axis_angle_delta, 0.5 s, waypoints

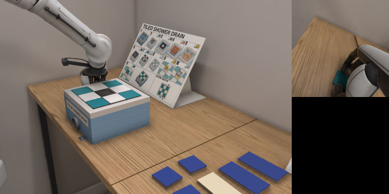R 580 -280 2, -3 10 -100, 97 25 0, 23, tips 24 36 154, 24 97 156, 9 64 90, -14 60 81, -31 59 73. Base. Camera -471 -483 492, 91 -4 -41, -3 -100 1

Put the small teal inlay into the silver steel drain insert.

position: -0.5 -0.3 8.5; rotation: 0.01 0.00 -1.00 15.1; gripper: 0.7; thumb: 0.1 0.3 -0.1; index: 0.1 -0.4 -0.1; middle: 0.0 0.0 0.0; ring: 0.0 0.1 -0.1; little: 0.1 0.0 0.0
base: 0.0 0.0 0.0
